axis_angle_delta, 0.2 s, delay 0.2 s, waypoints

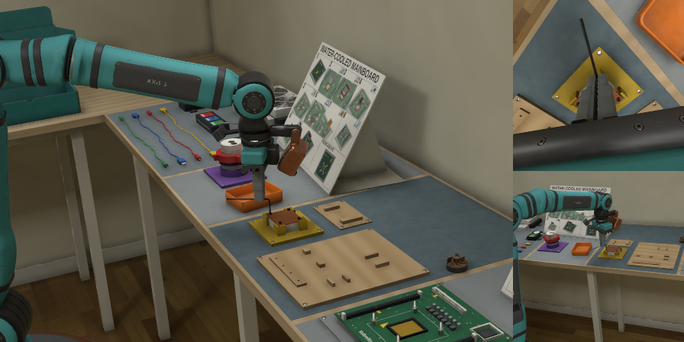R 533 391 67, -5 2 -100, -45 89 4, 2. Camera 1596 -920 763, -59 73 -35, 79 60 -8

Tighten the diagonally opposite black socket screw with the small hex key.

position: -0.1 0.2 0.0; rotation: -0.01 0.01 -1.00 7.0; gripper: 0.0
